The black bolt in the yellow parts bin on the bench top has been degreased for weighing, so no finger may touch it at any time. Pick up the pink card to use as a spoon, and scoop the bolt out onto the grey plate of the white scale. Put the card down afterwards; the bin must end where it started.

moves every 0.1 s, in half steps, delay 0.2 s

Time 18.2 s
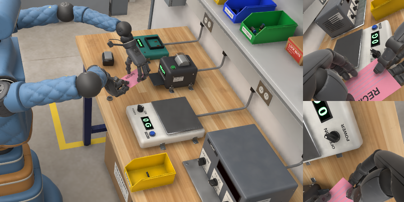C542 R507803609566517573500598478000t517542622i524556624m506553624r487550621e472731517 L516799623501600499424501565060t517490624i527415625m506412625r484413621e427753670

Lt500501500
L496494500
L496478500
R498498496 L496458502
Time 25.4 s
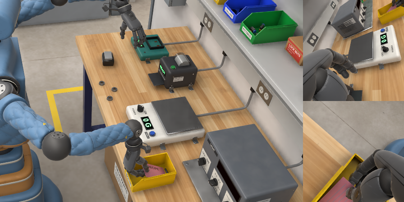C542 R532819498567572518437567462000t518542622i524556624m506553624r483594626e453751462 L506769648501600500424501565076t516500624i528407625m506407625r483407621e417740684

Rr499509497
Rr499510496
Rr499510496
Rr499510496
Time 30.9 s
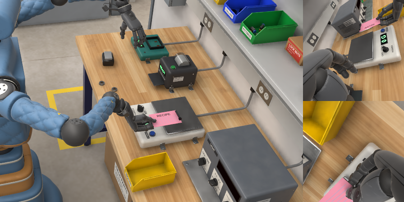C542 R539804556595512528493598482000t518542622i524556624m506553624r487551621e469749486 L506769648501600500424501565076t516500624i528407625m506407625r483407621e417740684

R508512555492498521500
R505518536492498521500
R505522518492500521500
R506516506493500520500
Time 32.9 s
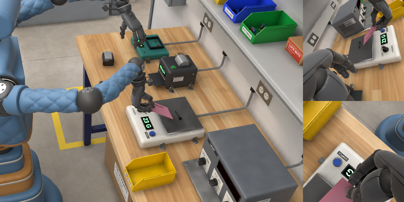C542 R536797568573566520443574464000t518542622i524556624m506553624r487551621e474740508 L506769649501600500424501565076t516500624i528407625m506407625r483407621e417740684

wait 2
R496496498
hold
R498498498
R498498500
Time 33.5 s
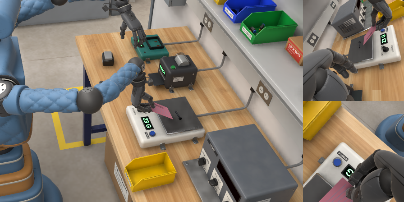C542 R536797568573566520443574464000t518542622i524556624m506553624r487551621e474740507 L506769649501600500424501565076t516500624i528407625m506407625r483407621e417740684

hold
R482500499500500496500
R454504495503500492500
R427508489505500486500
R403514485505500482500
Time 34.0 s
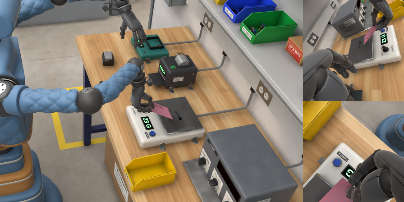C542 R533798568574564520444575465000t518542622i524556624m506553624r487551621e473740504 L506769649501600500424501565076t516500624i528407625m506407625r483407621e417740684

R391518486507500480500e486500451
R387518486508500479500e487500461
R387518486507500480500e490500473
R389518486507500480500e497508490
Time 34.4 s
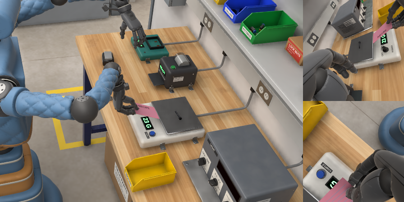C542 R515801565581554523454583468000t518542622i524556624m506553624r487551621e471740494 L506769649501600500424501565076t516500624i528407625m506407625r483407621e417740684

R403528487505500480500e506516506
R428542491505500482500e515530515
R456558495505500484500e516544523
R478572498505500486500
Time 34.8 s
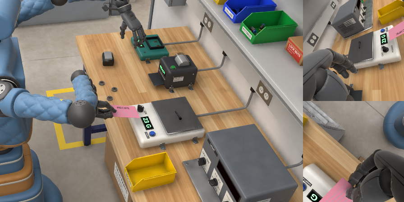C542 R491807562589537526470592473000t518542622i524556624m506553624r487551621e471743492 L506769649501600500424501565076t516500624i528407625m506407625r483407621e417740684

R490580499505500488500
R494578500505500488500
R494566498505498488500
R496552500503498490500
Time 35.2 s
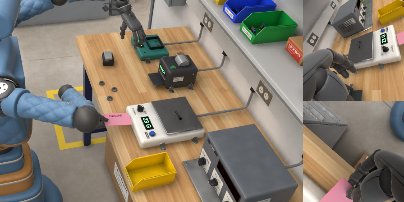C542 R487823562593526527480595477000t518542622i524556624m506553624r487551621e474757497 L506769649501600500424501565076t516500624i528407625m506407625r483407621e417740684

R496536500
R498522500500500498500
R498510500e500518496
hold
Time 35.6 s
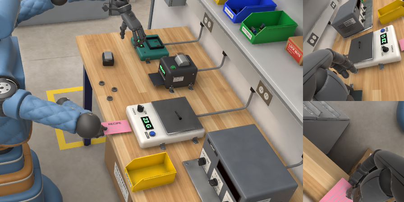C542 R486833561594520528486597479000t518542622i524556624m506553624r487551621e474764499 L506769649501600500424501565076t516500624i528407625m506407625r483407621e417739684

hold
hold
hold
R498500500t502515494i499491497m500494497r500499500
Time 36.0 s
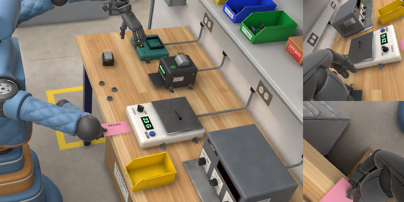C542 R486835561594520528486597479000t518542622i524556624m506553624r487551621e474766499 L506769649501600500424501565076t516500624i528407625m506407625r483407621e417740684

Rt500499500i500499500m500499500r500499500
R498500500i500501500m500501500r500501500
R496502500t500499500i500501500m500502500r500502500
Rt500499499i500502499m500502499r500503500
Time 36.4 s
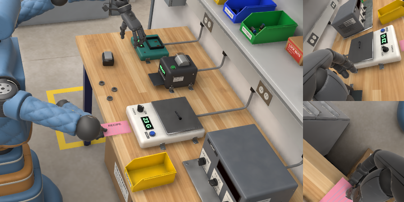C542 R486835561594520528486597479000t518541623i524556624m506553624r487551622e474766499 L506769649501600500424501565076t516500624i528407625m506407625r483407621e417740684

R496500500t500498500i500502500m500503500r500504500
R496502500t500490500i501510500m500510500r499511500
R496502498t499484501i501514500m500514500r499514500
R490498495t499481501i502518500m500514500r498517500
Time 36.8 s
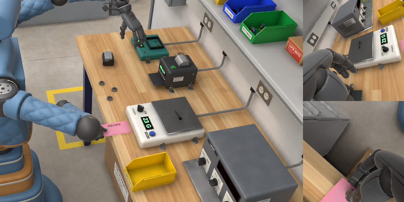C542 R486836561594520528486597479004t518538622i525559624m506557624r487555621e474767499 L506769649501600500424501565076t516500624i528407625m506407625r483407621e417740684

R482496495t499480501i502518501m500515501r498517500
R474492494497500508500t500485500m500515500
R471484492495500516500t500491500i501506500m500511500r499511500
R473470492494500524500
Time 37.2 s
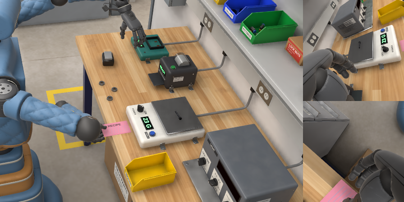C542 R483836561594521528485596478046t517516624i527581625m506575625r485575621e474767499 L506769649501600500424501565076t516500624i528407625m506407625r483407621e417740684

R477458492492502529500
R484438495490500533500
R492422499490500531500
R496424502492500525500
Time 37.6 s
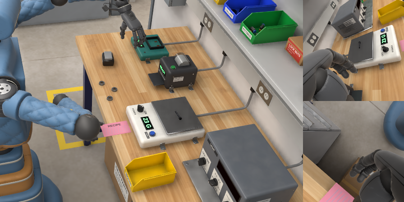C542 R478831559589537526469592474057t517510624i527584625m506583625r484583621e473761496 L506769649501600500424501565076t516500624i528407625m506407625r483407621e417740684

R498440500495500520500
R498466500497500512500
hold
hold
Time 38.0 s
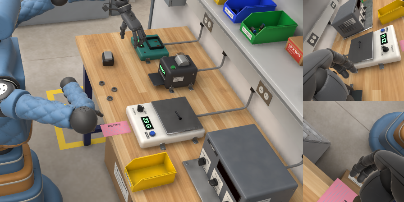C542 R477817559579556524452582468057t517510624i527584625m506583625r484583621e471748491 L506769649501600500424501565076t516500624i528407625m506407625r483407621e417740684

R498498500
hold
hold
hold
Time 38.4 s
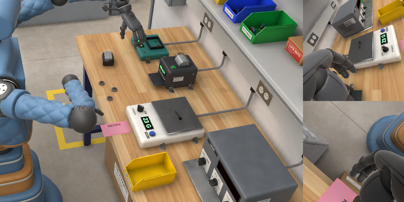C542 R477816559578558523450580468057t517510624i527584625m506583625r484583621e471747490 L506769649501600500424501565076t516500624i528407625m506407625r483407621e417740684

hold
hold
hold
hold
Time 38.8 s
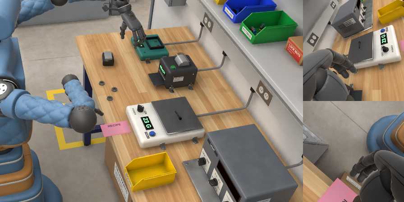C542 R477816559578558523450581468057t517510624i527584625m506583625r484583621e471747490 L506769649501600500424501565076t516500624i528407625m506407625r483407621e417740684

hold
hold
hold
hold
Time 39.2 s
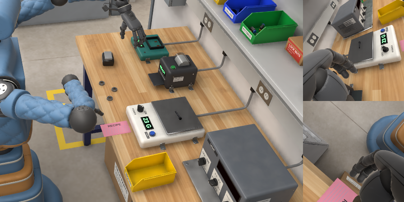C542 R477816559578558523450581468057t517510624i527584625m506583625r484583621e471747490 L506769649501600500424501565076t516500624i528407625m506407625r483407621e417740684

done
